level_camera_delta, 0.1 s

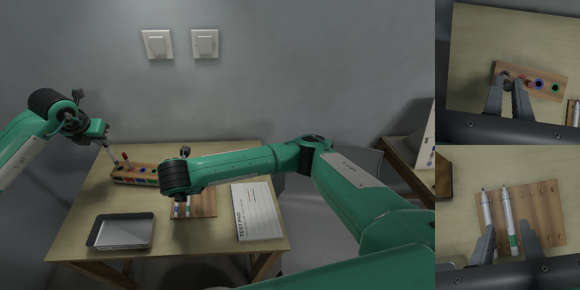R -105 569 337, -3 92 38, 100 0 6, 33. L -380 458 454, 1 93 37, 100 0 -3, 12. Base. Head -11 46. Camera 1415, 0 72 69, 100 0 0

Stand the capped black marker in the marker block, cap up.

R502500501 L502500500500500500488 B500500500
